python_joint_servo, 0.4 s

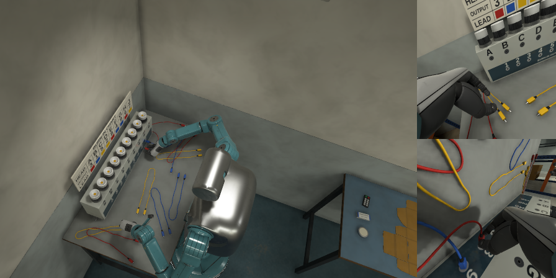R joints 45 60 -66 95 60 -24 -79, 546 -313 58, 77 -22 -59, 1 94 -34, 1, tips 13 35 124, 17 56 125, 7 45 64. L joints 6 29 -15 135 18 -82 47, 416 186 135, 9 -31 -95, -99 -15 -5, 12, tips 15 -28 124, 15 -66 125, 6 -44 74. Torso joints 349. Base. Camera 76 561 1726, 6 -55 -83, -94 -31 14
right.servo_j([0.789, 1.045, -1.157, 1.654, 1.054, -0.424, -1.371])
right.gripper.move(0.001)
right.move_thumb(0.013, 0.035, 0.124)
right.move_index(0.017, 0.056, 0.125)
right.move_middle(0.007, 0.045, 0.064)
left.servo_j([0.103, 0.503, -0.260, 2.356, 0.315, -1.426, 0.825])
left.gripper.move(0.012)
left.move_thumb(0.015, -0.028, 0.124)
left.move_index(0.015, -0.066, 0.125)
left.move_middle(0.006, -0.044, 0.074)
torso.move(0.349)
base.move(0.000, 0.000, 0.000)

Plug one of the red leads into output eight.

right.servo_j([0.794, 1.037, -1.159, 1.642, 1.063, -0.426, -1.381])
right.gripper.move(0.000)
right.move_thumb(0.020, 0.062, 0.113)
right.move_index(0.022, 0.029, 0.112)
right.move_middle(0.007, 0.045, 0.063)
left.servo_j([0.103, 0.503, -0.259, 2.356, 0.316, -1.425, 0.825])
left.move_index(0.015, -0.066, 0.126)
left.move_middle(0.006, -0.043, 0.074)
